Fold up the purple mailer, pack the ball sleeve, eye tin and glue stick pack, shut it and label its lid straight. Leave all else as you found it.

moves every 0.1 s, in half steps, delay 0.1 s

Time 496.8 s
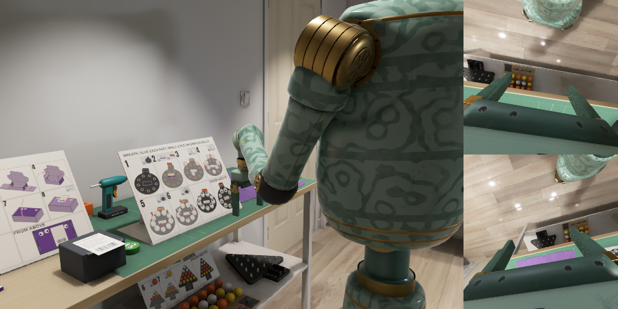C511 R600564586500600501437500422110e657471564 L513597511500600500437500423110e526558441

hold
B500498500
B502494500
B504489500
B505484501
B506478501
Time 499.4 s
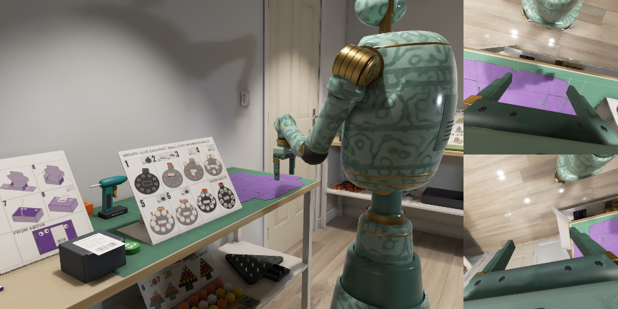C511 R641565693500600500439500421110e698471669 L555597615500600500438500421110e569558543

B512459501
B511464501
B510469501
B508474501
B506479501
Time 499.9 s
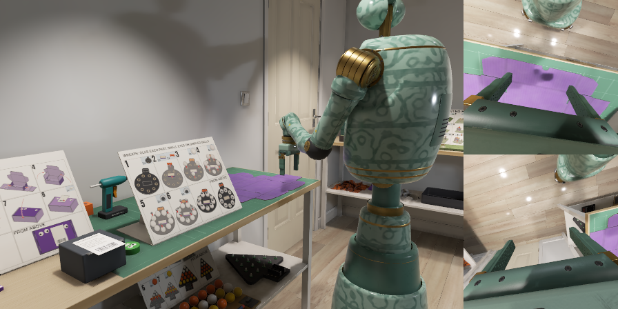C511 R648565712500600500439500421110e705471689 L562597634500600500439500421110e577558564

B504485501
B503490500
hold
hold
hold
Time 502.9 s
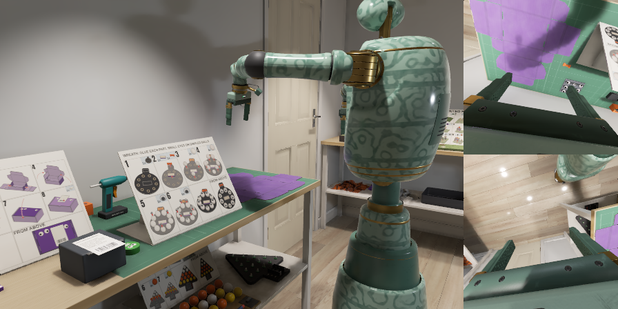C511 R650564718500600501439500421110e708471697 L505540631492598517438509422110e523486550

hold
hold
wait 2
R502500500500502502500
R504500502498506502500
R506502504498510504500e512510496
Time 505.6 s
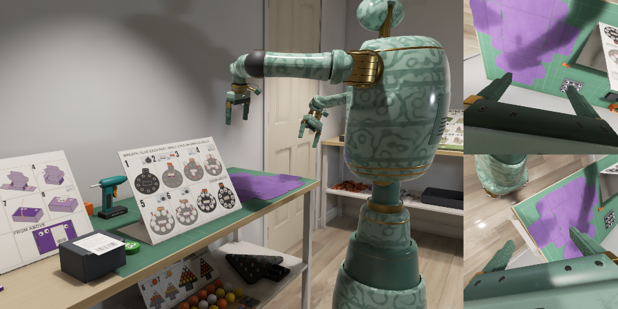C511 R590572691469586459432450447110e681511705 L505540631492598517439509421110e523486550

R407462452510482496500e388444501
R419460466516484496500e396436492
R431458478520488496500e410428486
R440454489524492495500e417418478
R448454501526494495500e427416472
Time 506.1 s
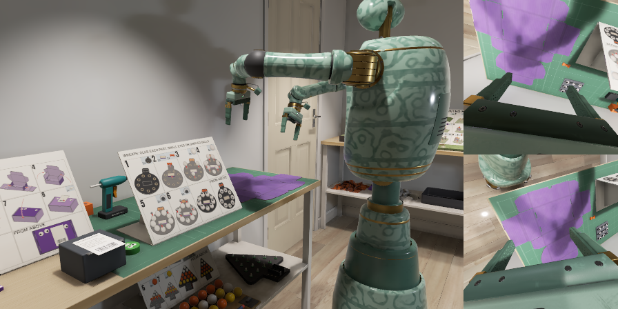C511 R567562681478592466439460432110e651496704 L505541631492598517439509421110e523486550

R454450511528496497500e441418469
R462452519528498499500e451428469
R465450523526500499500e461432465
R473452523524500499500e467438465
R479456524522500501500e477446469
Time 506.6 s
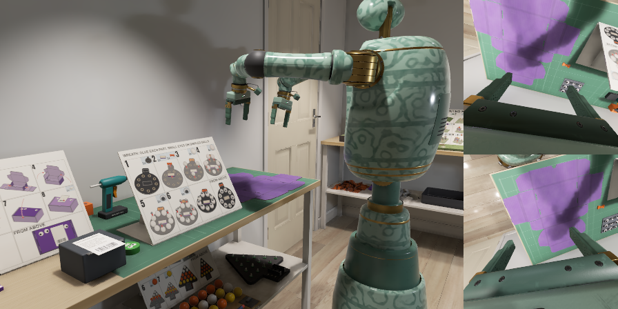C511 R555549685482598489439480423110e635475695 L505541631492598517439509421110e523486550

R481458522520502502500e481456474
R488468516516502500500e488470480
R492478510510502500500e492480486
R496488506506500500500e494486490
R500496502502500500500
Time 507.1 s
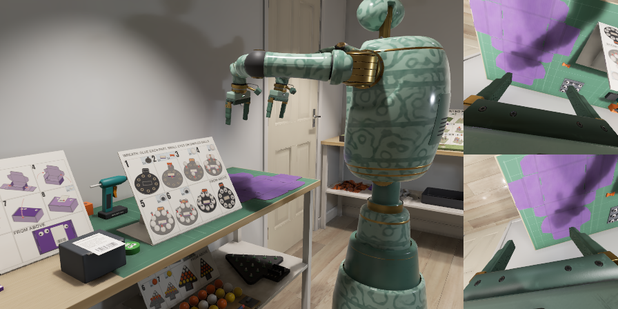C511 R552541690481598503439491422110e631465689 L505540631492598517439509421110e523486550

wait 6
R502498500
hold
hold
R500498498
R500502498e502508504 L502502500
R500514498e504530512 L500512500e498520500
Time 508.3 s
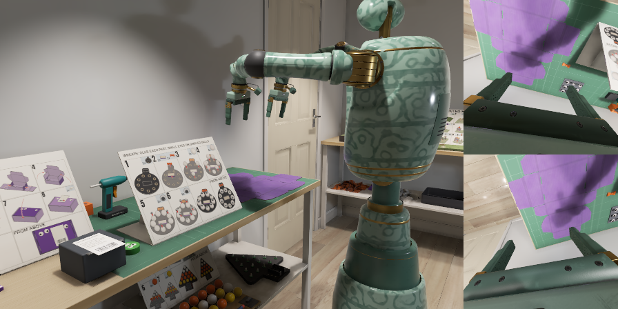C511 R552540690481598504439491422110e631464689 L505540631492598517439509421110e523486550

R502528500e506548518 L500526500e494536500
R502540500e505562522 L500540500e492548498
R500548500e503568522 L500548500e492554498
R500550500e500564518 L500550500e492552500
R500546500e500558516 L500548498e492548500
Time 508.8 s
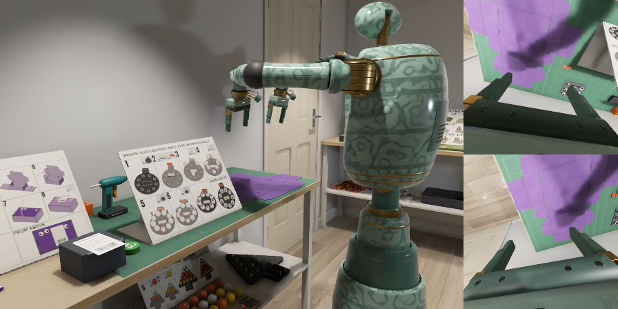C511 R551549690481598504439491422110e632477693 L505549631492598517439509421110e522496550

R502538498e500548512 L500536498e492538500
R500532500e500540510 L502532500e492534500
R500532500e498542510 L502532500e492538500
R502534500e498542512 L500534500e492538500
R502534498e498542512 L500534498e492536500
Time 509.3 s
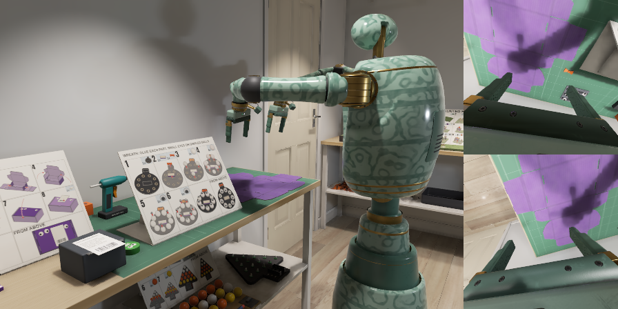C511 R551560690481598504439491422110e632491697 L505560631492598517439509421110e519507550

R500530498e498538510 L502530498e492534500
R502528500500500498500e498536510 L502528500e492532500
R502530500e498538510 L502530500e490532502
R500536498e500546514 L500538500e490538500
R500536498e500544514 L500534500e490538500
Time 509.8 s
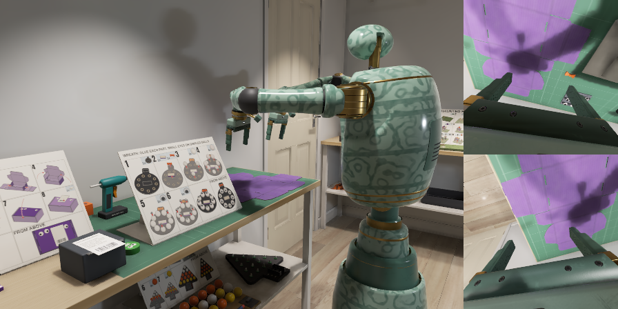C511 R552569690482598504438492422110e632501700 L505569631492598517439509421110e517517550

R500534500e500542514 L502532500e490538500
R502534500e500544514 L502534498e488538500
R502536498e500548516 L502538498e488540500
R500532498e502546516 L500532498e488538500
R502520498e502538514 L502518498e488528500
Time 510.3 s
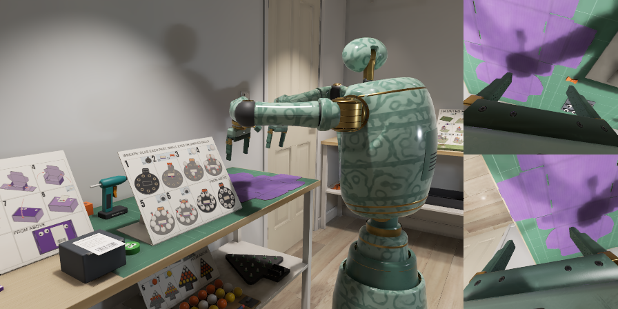C511 R551579690482598504438492422110e631514704 L505579631492598517439509421110e514527549

R502506498500500502500e504524510
hold
hold
hold
hold
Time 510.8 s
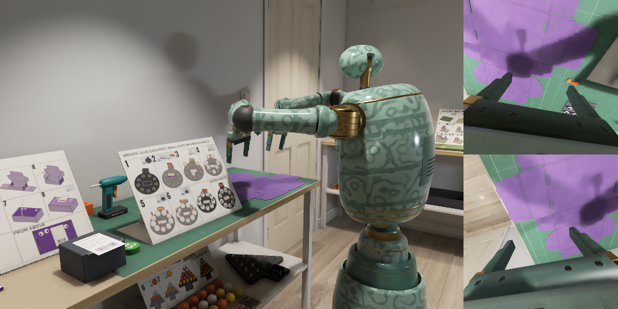C511 R552581690481598504438491422110e632519706 L505581631491598517439509421110e512531549

R492528504498500498488 L490528502500500498488
R482554508498498496470 L478556503498502498470
R470578513498498496500 L466580505496502498500
R466590515498500496482 L462590507498500496482
R468594515498500496500 L464594507498500496500
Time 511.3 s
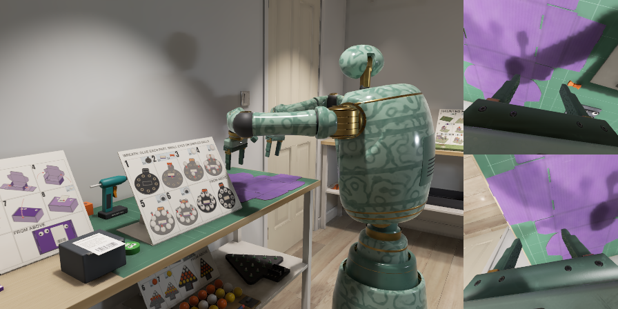C511 R548592692483599502439491421080e627526704 L501592632493599516438508422080e513537551

R470590513496500498500 L466592505498500498500
R482576508 L478580503
R494560502 L490562502
R500540500 L498540498
R500524500 L502526498
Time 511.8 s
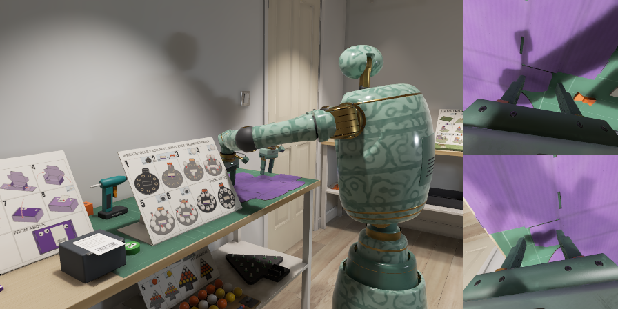C511 R541614695486599500439491422062e619540700 L493615633496599514439509422062e515549556

R500510500 L502514500500500500500
R500510500
hold
hold
R514506490498500498500 L516508490500500496500
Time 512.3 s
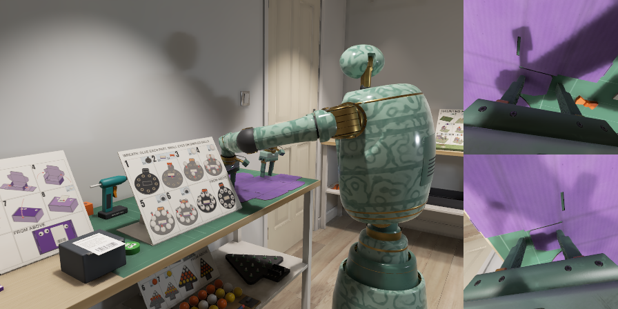C511 R541616695486599501439492422062e618542699 L493616633495599514439508421062e516550557

R528504485496498496500 L532504485498500494500
R548504489492500494500 L554504491496500492500
R562504501490500494500 L568504504496500490500
R566504514492500492500e543490527 L572504516494500488500
R564504516492500490500 L570504520494500488500
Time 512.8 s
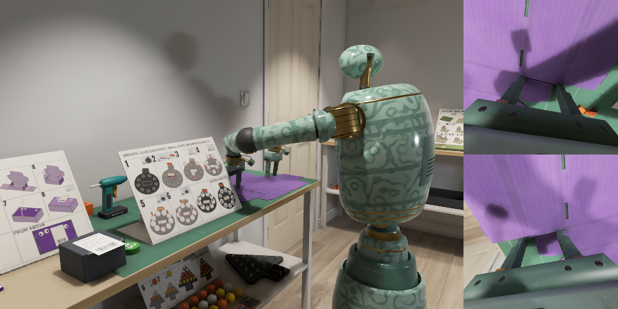C511 R549616693489599498439492421062e624541703 L502616632498599511438507422062e515550556

R556504513492500492500 L562502519496500488500
R544504509494500494500 L550502515498500490500
R526504505496502496500 L530502509
hold
R506504500
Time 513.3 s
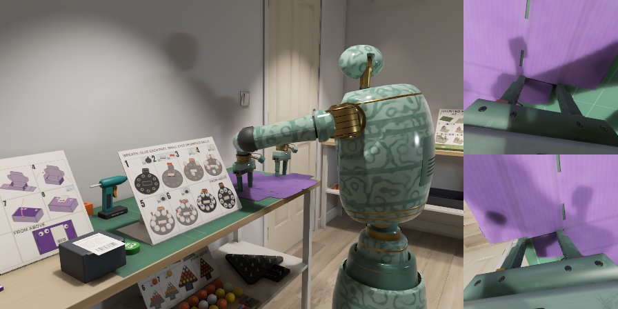C511 R561616697494600493439491421061e632539707 L514617636504600507438508422062e516550561

L508502502
R504504502 L504502502
R490504510 L490504506
R476504515 L474504509500498498500
R470504505 L480504516
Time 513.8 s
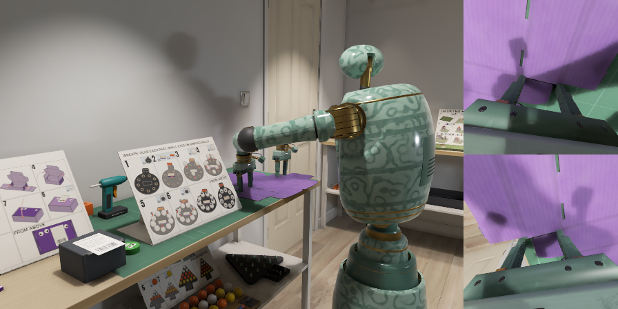C511 R560616697495600493439492421062e632539707 L514616636505600507438508422062e517550562

R476504491 L496504518
R482504486 L506504518
R486504486 L510504514
R488504486 L510504512
R490504488 L510502512
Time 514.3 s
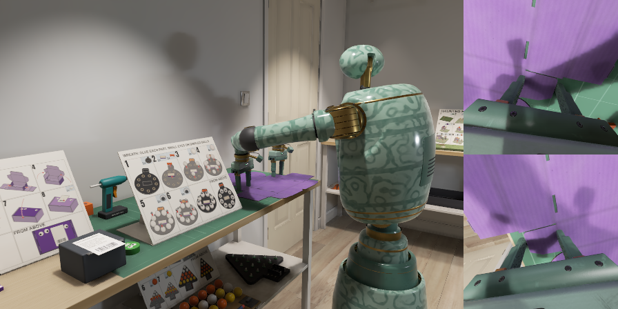C511 R556616696496600494438492422062e627540705 L512617640505600506439507421063e518550565

R492500490 L510500510
R492496490 L510496510
R492490490 L510490510
R494484488 L510484508
R492478486 L512478508
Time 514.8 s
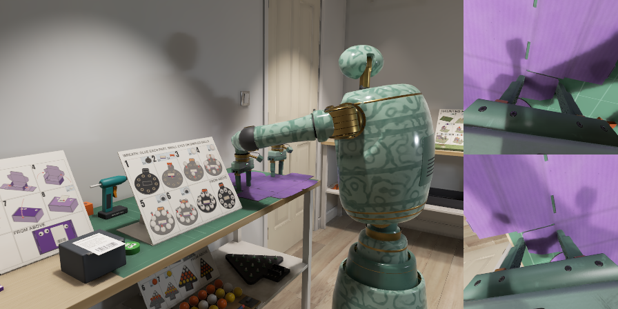C511 R555616696496600495438494421064e626540704 L512616640504600505439506421064e518550566

R490474486 L512474510
R488470484494500504500 L514470514506500496500
R486466480492498506500 L516466516508500494500
R483464476490498508500 L520464520510502490500
R481464472488500510500 L523464527512502488500
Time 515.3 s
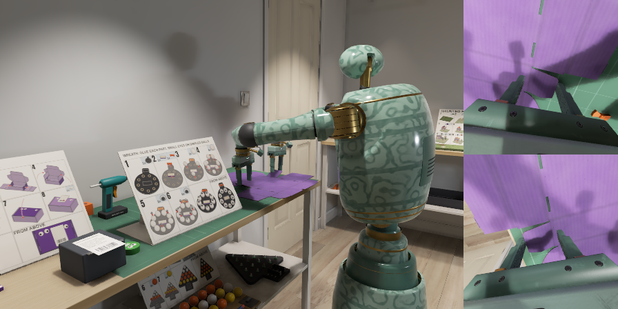C511 R554609695496600493439492421064e627536705 L513609641505600507439508421063e517546566

R477468467486500512500 L527468531514500488500
R473474463484500512493 L529474535514500488493
R471482461484500512500 L531482535514500488500
R473494463486500512494 L529492535514500488488
R475508465486500510500 L527506533512500490500
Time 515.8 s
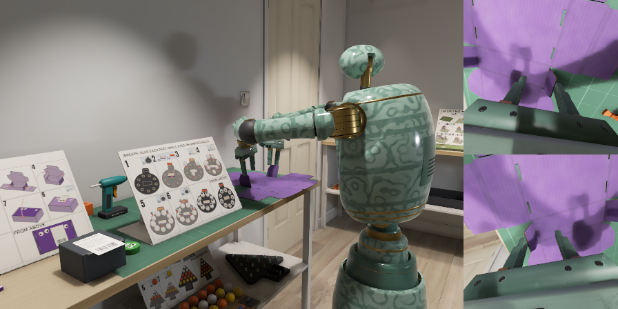C511 R549600688487598483440479423056e626534705 L519600649513598517440521423056e517544567

R477518467486500510490 L525518531512500490490
R481530474488500508500 L521530525510500490500
R484536480492498506480 L516534518508500492480
R486534484 L512534516
R496534490498500502481e496516494 L508534506502500498480
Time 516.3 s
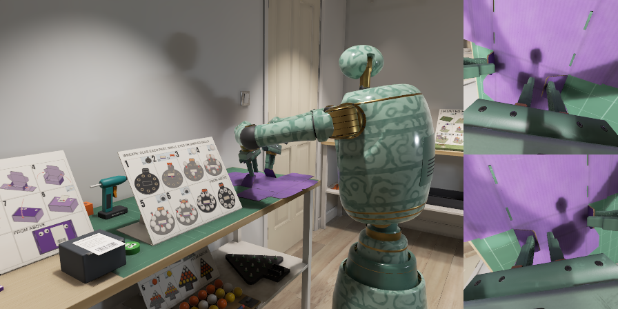C511 R543604680481594474442467425019e624540703 L525604656521594526442533425019e519550569

R502538498e496516494 L504538498502500500500
R502538502 L500540496
R502530500 L498530498
R502518498 L500516500
L502506500
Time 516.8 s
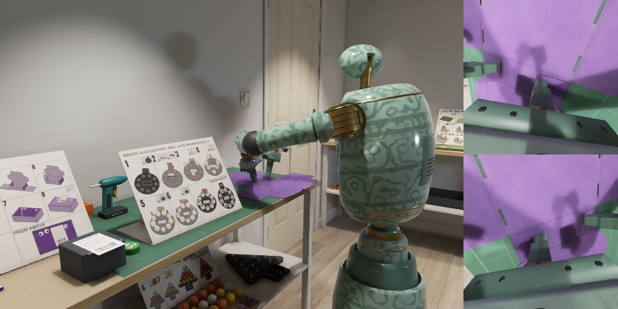C511 R542614679480594473442466426000e623545702 L526614657521594527442534426000e521555570

R500504500
hold
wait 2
R502472502504500498500 L500470498496500502500
R506438504508500494500 L498436494492500506500
R514408510510500492500 L494408484488500510500
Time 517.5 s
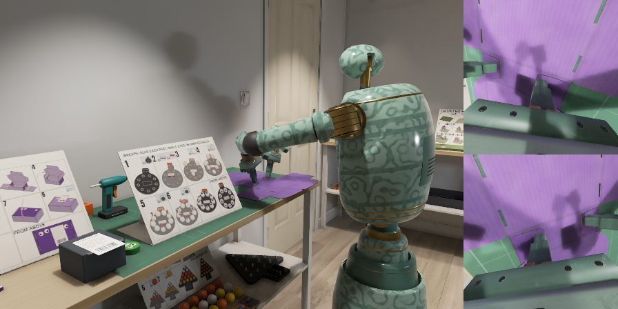C511 R542612679480594474442467425000e623544702 L526612657521594526442533426000e521554570

R530404519512500490515 L491404466486500510515e482424492
R559432535512500490500 L480432433488500508500
R589470550510500490528 L472472401490500508525
R605494555508500492500 L471496385490500506500
R609506555508500492512e591486532 L473506381490502506513
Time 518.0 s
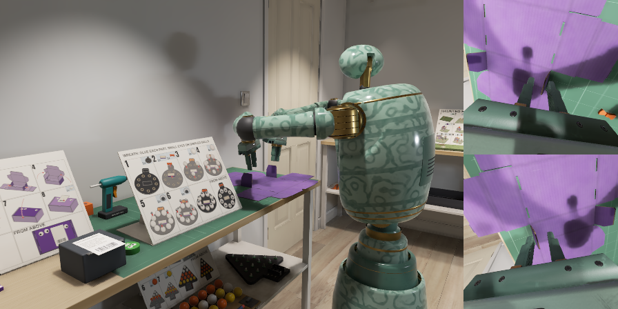C511 R554594687487598484440480423028e632530707 L521595643512598517440521423027e515540561

R609524549508500492500 L481524384490502506500
R605542539508500490510 L489542388490500506509
R593558530506500492500 L492558402490500504500
R577566524506500494500 L496566420492500504500
R548568513 L499570452
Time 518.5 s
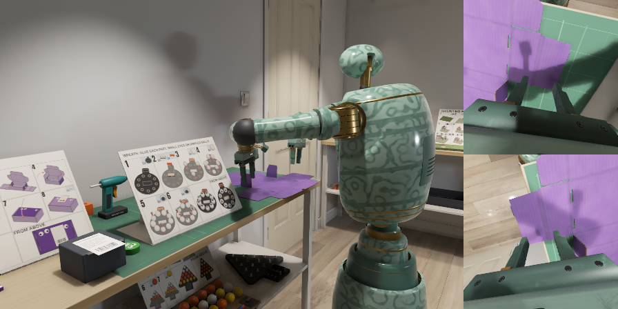C511 R582603699493599491439489422050e655531714 L516603614507599509439511422049e513541536

R518562504 L500564480
R504548500500500498500 L500548496
R500530498 L500530500
R502512498
hold
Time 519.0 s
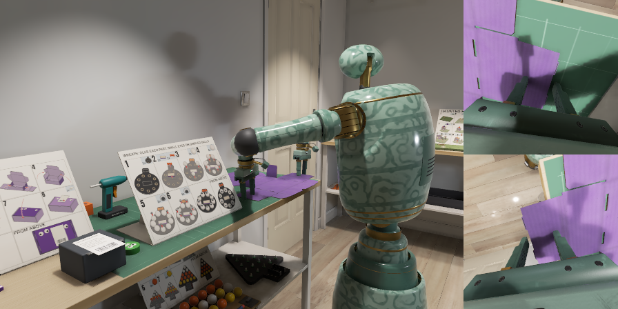C511 R588617700495600493439491421050e658538714 L516617608506600507439509422049e514548532

R500504500
L502508498
L502508500
R496504494 L506508506
R490504490 L512506512500500498500
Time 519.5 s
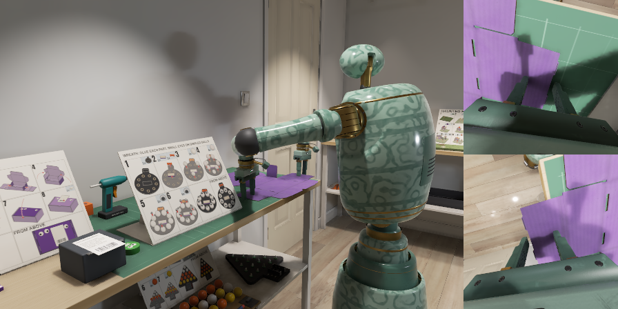C511 R588617700495600493439491421050e658538714 L516617608505600507438508422050e514548533

R486504486 L516504518
R488504488 L518502520
R492500492 L516498518
R492496492 L514494516
R492492488 L514490514
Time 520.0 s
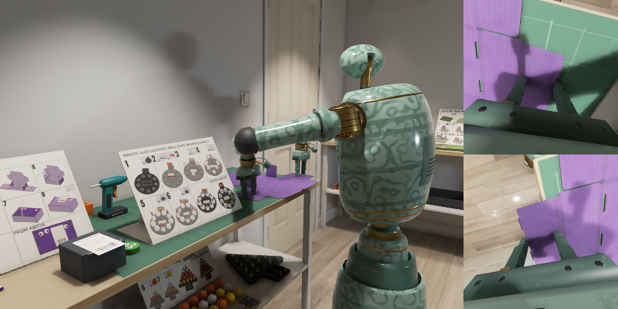C511 R586617699496600494439493421052e656538714 L517617609504600504439505421052e514548536

R492486486 L514484512
R492478484 L514476512
R490474482 L514472514
R486470480 L516470516
R485468478 L518470518
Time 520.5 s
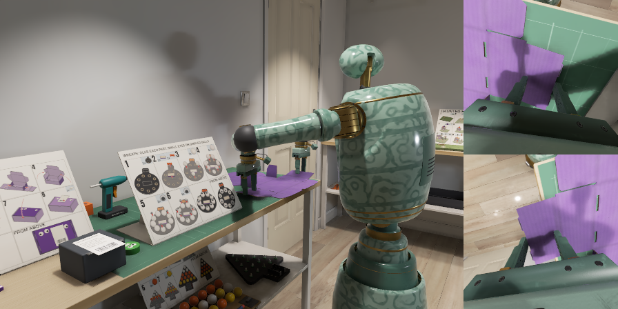C511 R586612699497600495439494421053e656536714 L518612610504600504439506421052e513546536

R481468476 L521468523
R479470471 L523470527
R477474467 L525472531
R479478471 L523478529
R486486484 L516486518
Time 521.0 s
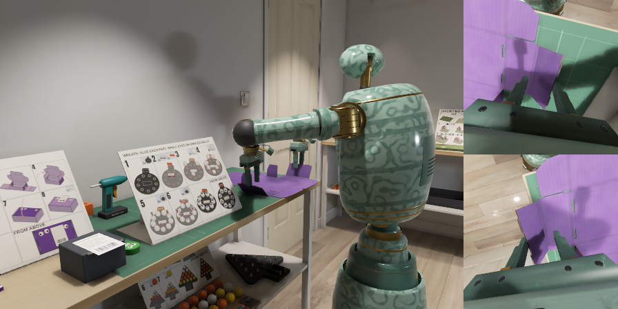C511 R582604693496600494439493421050e653532714 L522604615505600505439507421050e513541540

R494492492
hold
hold
R474502501498502502497 L478502511502502498497
R446506501 L453504527504502498494
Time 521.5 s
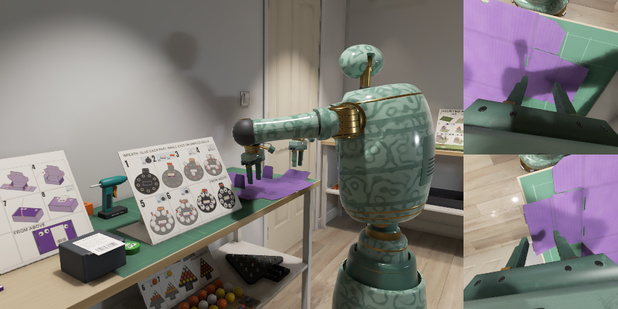C511 R580603692495600493439491422049e651531713 L523603617506600507438509422047e513541541

R422508500496504504497 L433508538504504498500
R410510502496504506494 L425512544506504496497
R416520506496504506500e433516476 L431522542506504496500
R432532510496504504500 L443532539506502498500
R456538511498502504500 L463540529
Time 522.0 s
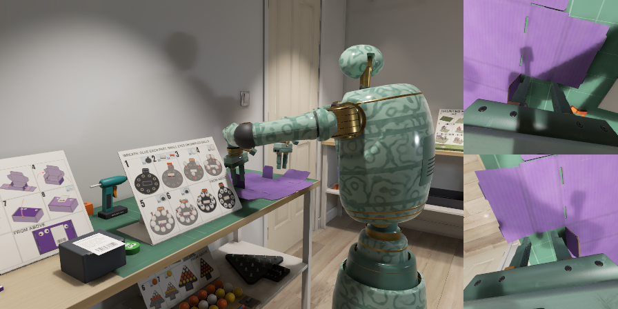C511 R559607693492599489436486424041e635535709 L505607627510599510436514424040e513545550

R478542507 L484542518
R494536504 L496534506502500502500
R502524500 L502524500
R512514494 L512514494
R520506494 L526506495
